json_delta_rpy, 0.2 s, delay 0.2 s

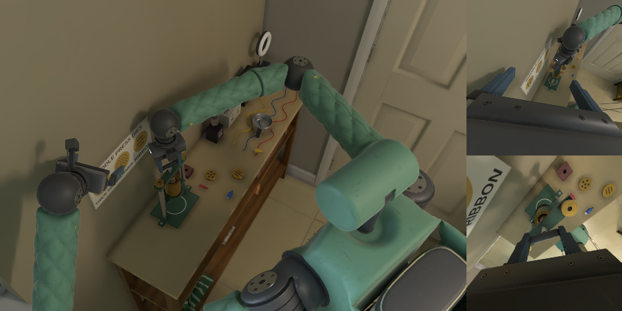R 679 147 268, 1 0 -100, -17 -99 0, 55. L 601 390 560, 55 -58 -60, -78 -62 -11, 110. Camera -99 565 1467, 45 -41 -80, -64 -77 3

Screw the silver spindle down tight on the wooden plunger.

{"right": {"position": {"x": 0.1, "y": -0.7, "z": -0.5}, "rotation": {"roll": 0.0, "pitch": 0.0, "yaw": -23.6}, "grip": 0.40}}
